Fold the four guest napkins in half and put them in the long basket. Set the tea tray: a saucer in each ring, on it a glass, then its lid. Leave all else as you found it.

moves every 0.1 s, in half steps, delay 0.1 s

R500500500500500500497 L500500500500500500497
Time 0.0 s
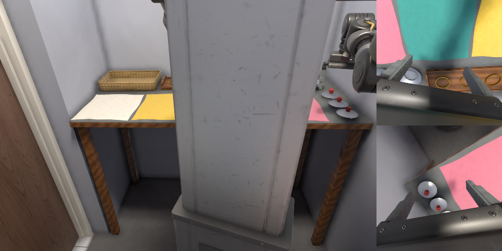C531 R631602462500600500407500538110e607558388 L537594515500600500407500538110e500550448

R496504493500496500500 L504504491500496500500
R490510484500490500492 L509508476500490500492
R481520467500482500500 L517516454500482500500
R474530454500474500494 L523522436500474500494
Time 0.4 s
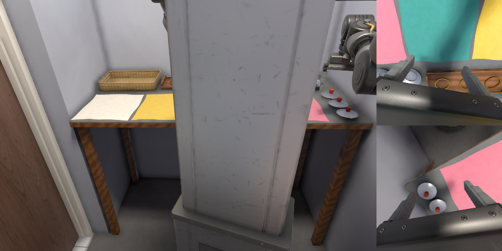C531 R630603460500600500406500534102e606558387 L538596512500600500406500534102e500551446

R467536442500468500500 L530530420500468500500
R464538434500462500493 L534532411500462500493
R460532429500460500500 L537532406500460500500
R460526429500460500493 L537530404500460500493
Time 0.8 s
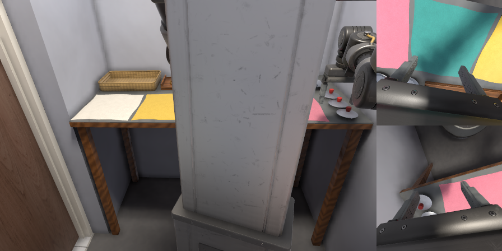C531 R624610449500600500401500512089e602562376 L544601497500600500401500512089e498555437

R460518429500460500500 L537526404500460500500
R460512429500458500494 L538524402500460500494
R458508429500458500500 L538522402500458498500
R458506429500460500493 L538522402498458498493
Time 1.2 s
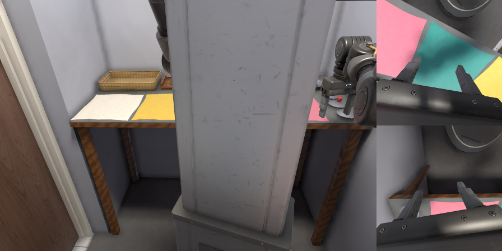C531 R616613435500600500401500485076e595564362 L552606479500600501401500485076e495559428

R460504429498460500500 L537520404498460498500
R460502429498460500494 L539520404500460500494
R461502431500458500500 L536520402500460500500
R459504431500460502495 L537520404500460500495
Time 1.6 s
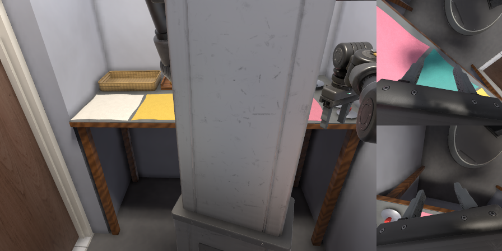C531 R609614421500600500409500459063e589564348 L559610460500600500409500459063e494561421

R461504433500460502500 L535518407500460500500
R464502436498464500497 L535516413500464500497
R471502449500470500500 L526514431498470500500
R478502462500478500500 L521512446498478498500
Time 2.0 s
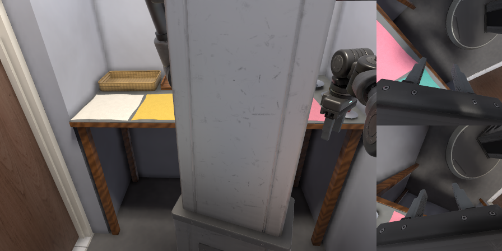C531 R601615408500600500422500437055e584562335 L566613442500600501422500437055e495562417

R487502476500486500500 L514508468500486498500
L507504484500494500500
hold
hold
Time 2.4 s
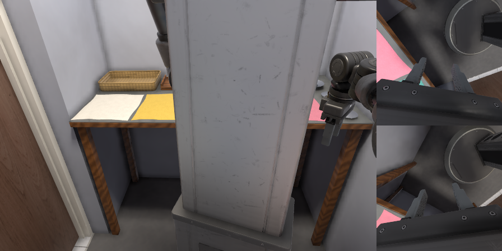C531 R599615404500600500428500430055e584560329 L568615437500600500428500431055e497562415

hold
hold
B500500505
B500500513
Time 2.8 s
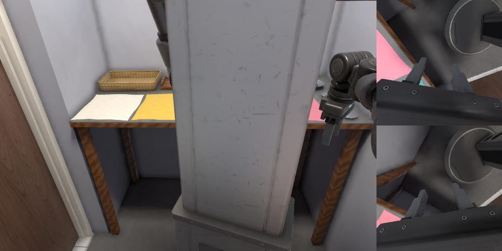C531 R599615404500600500428500431055e584561329 L568615437500600500428500431055e497562415

B500500523
L498500500 B500500532
B500500540
L498500500 B500500548
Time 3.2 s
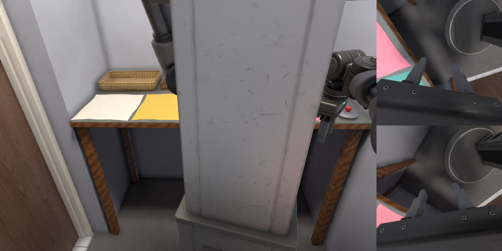C531 R596615409500600500433500426055e585561332 L563615439500600500433500426055e494562413

L498500500 B500500555
R498500500 B500500563
B500500569
L498500500500498500500 B500500574
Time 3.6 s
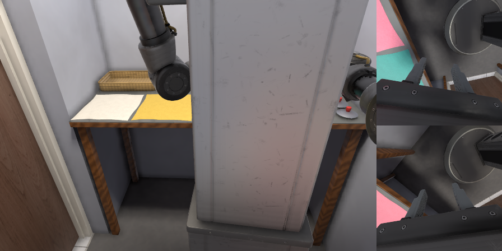C531 R586615421500600500448500415055e590561344 L548615444500600500448500415055e484562405

B500500578
B500500582
B500500586
B500500588
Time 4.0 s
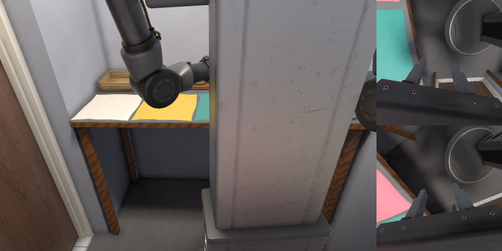C531 R573615431500600500466500406055e593561355 L531615447500600500467500406055e478562397

B500500588
B500500589
B500500586
B500500585
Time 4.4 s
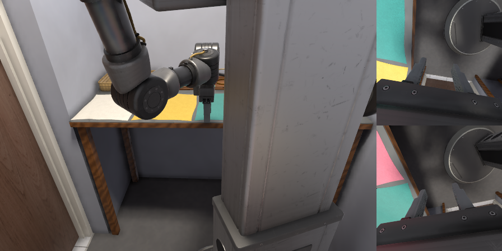C531 R555615440500600500491500400055e593561371 L510615444500600500491500400055e471562383

B500500581
B500500577
B500500573
B500500569
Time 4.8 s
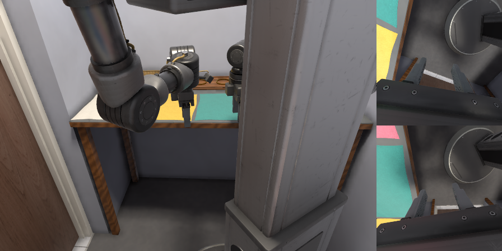C531 R534615444500600500516500401055e588561389 L490615437500600500517500401055e467562365

B500500561
B500500554
B500500546
B500500537
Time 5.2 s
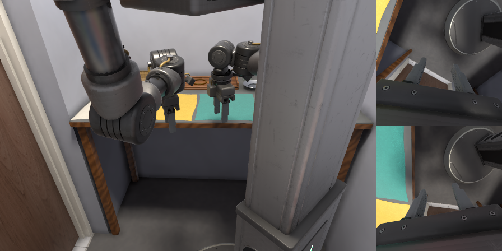C531 R522615444500600500530500405055e584561396 L479615430500600500531500405055e468562358

B500500529
B500500521
L502500502 B500500513
R502500502 L502500502500502500500 B502500504
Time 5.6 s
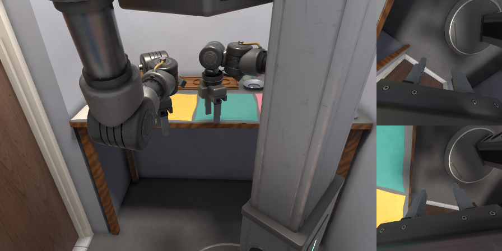C531 R516615443500600500538500407055e580561401 L474615426500600500538500407055e468562352

B509500500
B520500499
R497500503 L497500503 B531500499
B542500499
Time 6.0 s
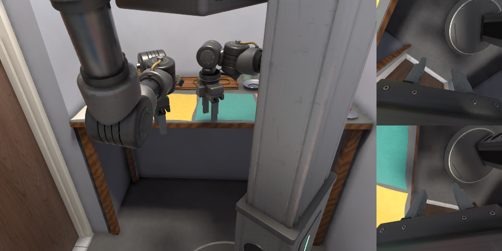C531 R513615446499600500538501407055e578560404 L472614429500600500537500407055e466562354

B551500500
B559500500
B564500500
B568500500
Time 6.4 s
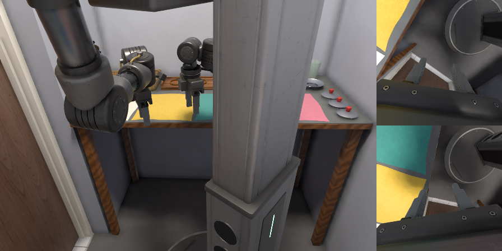C531 R497615462500600500538500407055e563561417 L455615445500600500537500407055e452562368

B571500500
B572500500
B570500499
B565500500
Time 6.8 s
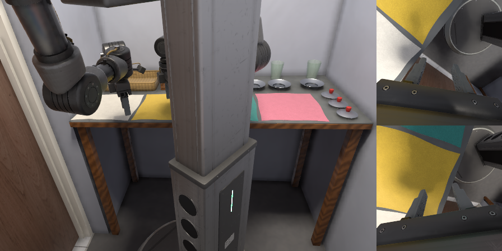C531 R476615482500600500538500407055e543561437 L434615465500600500537500407055e431562388

B561500500
B553500500
B543500500
B534500500
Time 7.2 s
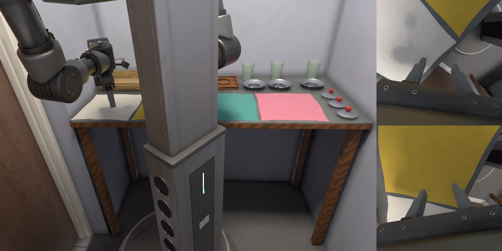C531 R459615499500600500538500407055e525561454 L417615482500600500537500407055e413562405

B523500500
B512500499
B503500495
B500500483
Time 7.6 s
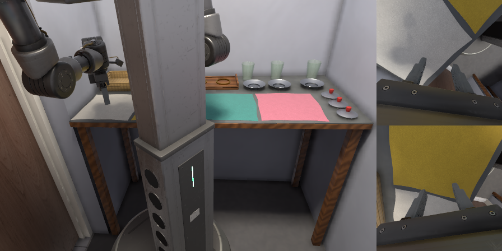C531 R453615504500600500537500407055e517561462 L411615488500600500537500407055e405562413

B499500466
R502500500 L502500502 B500500450
B500500438
B500500430
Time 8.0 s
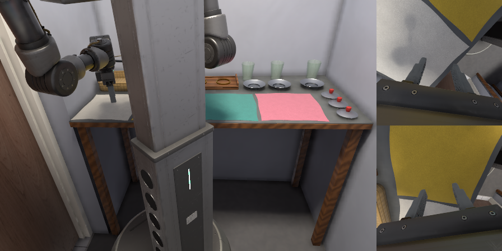C531 R462615505500600500528500404055e520560457 L419615492500600500527500404055e405562417

R502500500 B500500424
B500500424
B500500427
B500500433
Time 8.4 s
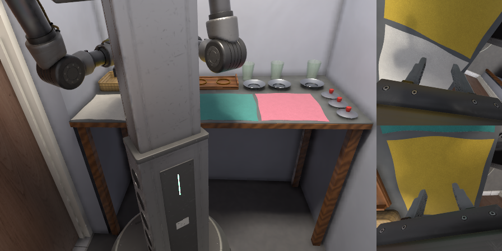C531 R481615503500600500505500400055e527560442 L436615502500600500504500400055e406562433

B500500443
B500500458
B500500473
R498500500 B500500489
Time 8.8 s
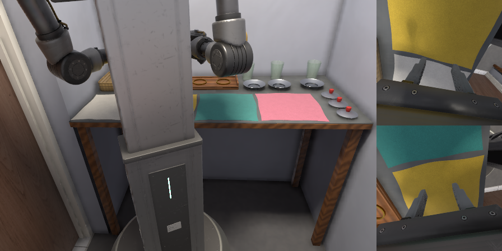C531 R492615501500600500491500400055e529560434 L447615505500600500491500400055e407562441

L496500501
L496500501
hold
hold
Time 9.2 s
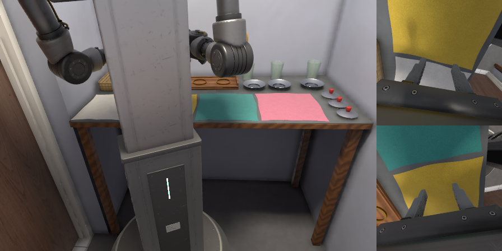C531 R492615501500600500491500400055e529560434 L447615505500600500491500400055e407562441

R500502500 L500502500
R500514500 L500514500
R502526500500502500500 L502526502
R502522500 L502522502
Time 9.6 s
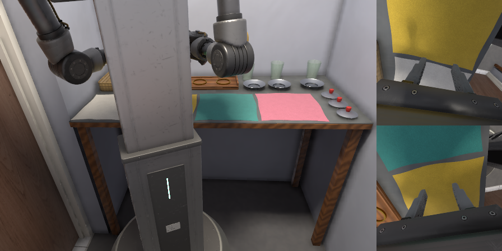C531 R492616501500600500491500400055e530561434 L447616505500600500491500400055e408562441

Le504502489
hold
R500500500500500500497 L498502498500502500497
R500514500 L498514500
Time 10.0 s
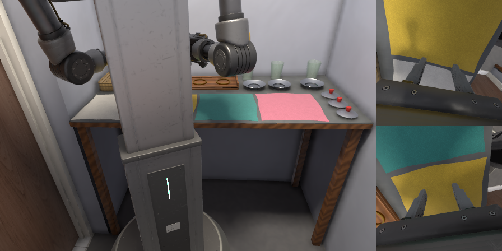C531 R492619501500600500490500400052e531561435 L447618505500600500490500400054e409562439

R502534502 L500534502e508502490
R504538501500502500500 L505536503
L504522501
L502506502
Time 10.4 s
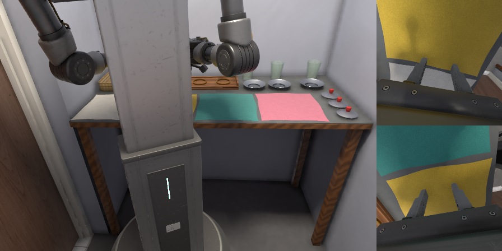C531 R492624501500600500489500401052e534561437 L447624506500600499490499401052e410562438

R498508498 L498508500
R498524498 L500524500e500500500
R500532502 L502530502500502500500
L502522502
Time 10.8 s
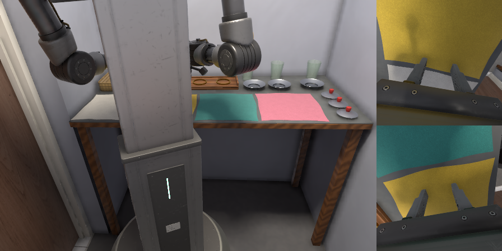C531 R492627501500600500489500401052e536561438 L447627506500600500490500401052e411562438

R502506502
R500502498500500500497 L500504500502500500497e492500502
R500510498500500500497 L500510498502500500497e493500504
R500516500 L498514500
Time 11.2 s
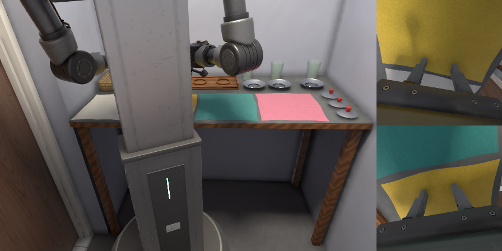C531 R492629501500600500489500401050e537561440 L448629506500600500489500401050e411562439

L500510502
hold
hold
hold
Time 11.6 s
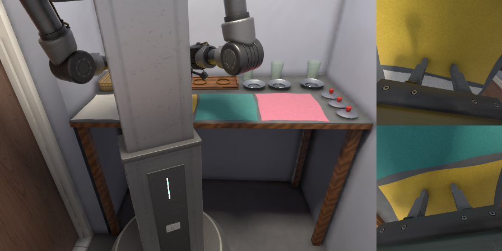C531 R493631501500600500489500401049e538561441 L448631506500600500489500401049e410562439

hold
hold
hold
R500502500 L500502500
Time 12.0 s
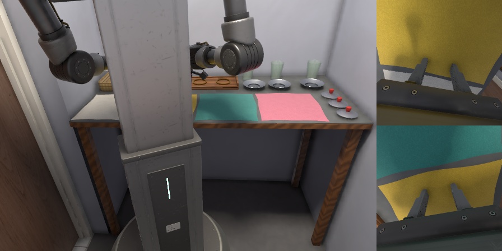C531 R493631501500600500489500401049e538561441 L448631506500600500489500401049e410562439

L500504500
R500504500 L500506500
R500506500 L500506500
R500506500 L500506500
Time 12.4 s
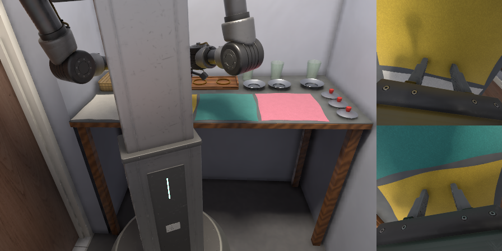C531 R493632501500600500489500401049e538561441 L448632506500600500489500401049e410562439

R500506500 L500506500
R500504500 L500506500
R500506500 L500508500
L500506500
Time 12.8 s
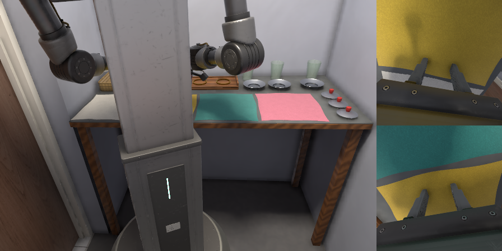C531 R493632501500600500489500401049e539561442 L448632506500600500489500401049e410562440

hold
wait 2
R500504500500500500494 L500504500500500500494
hold
R500504500500500500494 L500504500500500500494
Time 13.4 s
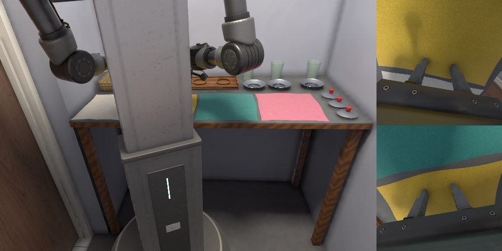C531 R493632501500600500489500401047e539561442 L448632506500600500489500401049e410562440

hold
R500504500500502500494 L500506500500500500494
hold
hold
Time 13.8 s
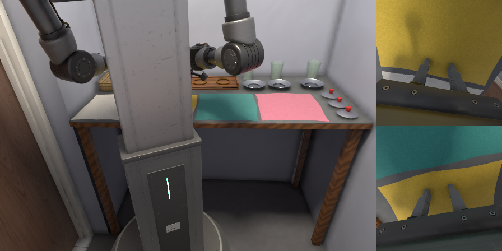C531 R493632501500600500489500401039e539561442 L448632506500600500489500401039e410562440

L500504500
R500506500500500500494 L500504500500500498494
hold
R500504500
L500506500
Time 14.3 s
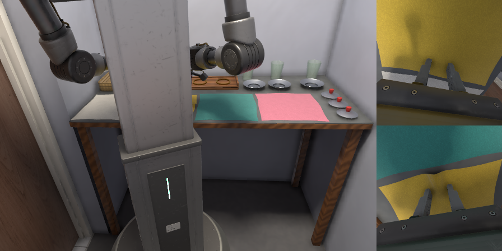C531 R493632501500600500489500401034e539561442 L448632506500600500489500401034e411562440

R500504502500500502495 L500506500500500500494
hold
hold
R500506500
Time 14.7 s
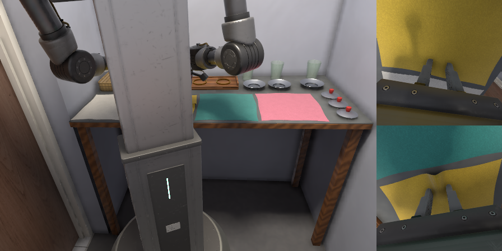C531 R492632501500600500489500401029e538561441 L448632506500600500489500401029e411562440

R500506500500500500493 L498504500498500500494
hold
R500504502
L498506498500500500500
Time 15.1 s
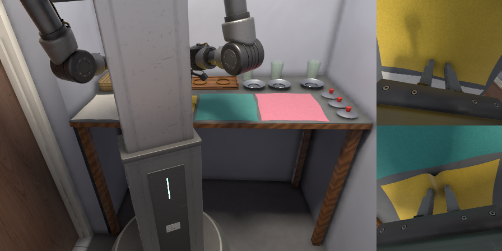C531 R492632501500600500489500401023e538561441 L448632506500600500489500401023e411561440

R500504502500500500495 L498506498500500500496
hold
R502506500500500500493 L500506498500500500493
hold
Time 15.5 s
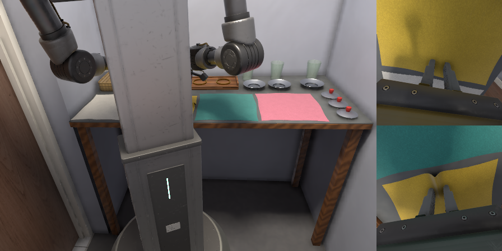C531 R492632501500600500489500401019e538561442 L448632506500600500489500401020e411562440

R502504500
hold
R502506500500500500493 L498506498498500500494
R502506500500500500493
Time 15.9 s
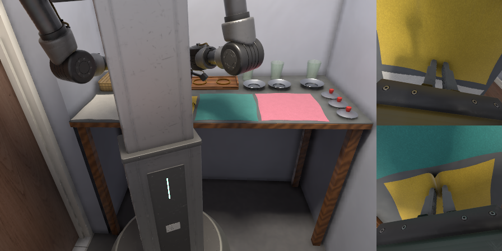C531 R492632501500600500489500401014e538561442 L448632506500600501489501401013e410562440

L498504500500500500503
L498506498
R502504500 L498506498500500500495
hold
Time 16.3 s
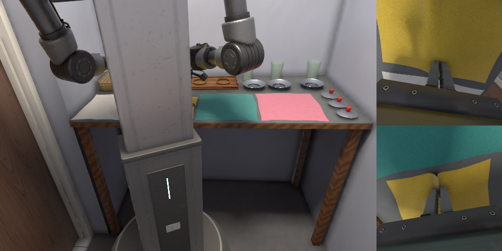C531 R492632501499600500489500401007e539561441 L448632506500600501489501401006e411562440

hold
R502506502
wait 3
R502504502
hold
hold
R502506500
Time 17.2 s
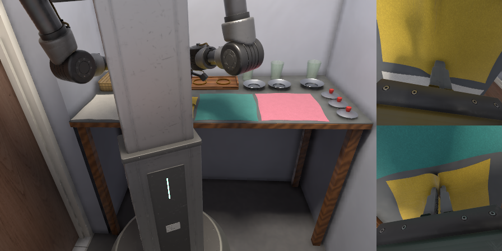C531 R492632501499600500489500401007e538561441 L448632506500600501489501401000e410562440

hold
hold
R502504502
hold
hold
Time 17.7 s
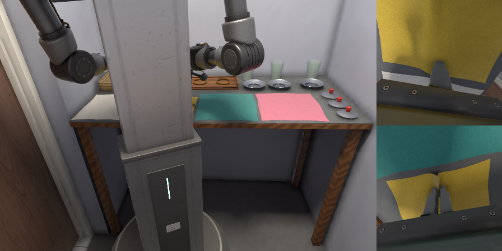C531 R492632501499600500489500401007e539561442 L448632506500600501489501401000e410562440

R502506500
hold
hold
hold
hold
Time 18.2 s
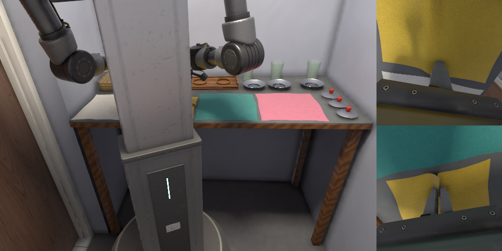C531 R492632501499600500489500401007e539561442 L448632506500600501489501401000e410562439

R502504502
hold
hold
R502506500
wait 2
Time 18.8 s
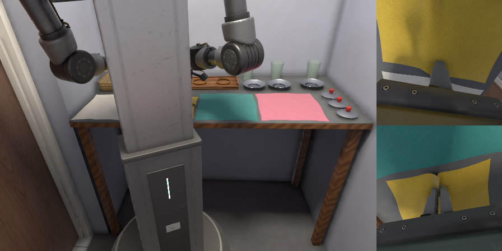C531 R492632501499600500489500401007e538561441 L448632506500600501489501401000e410562439

hold
hold
R502504502
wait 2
R502506500
hold
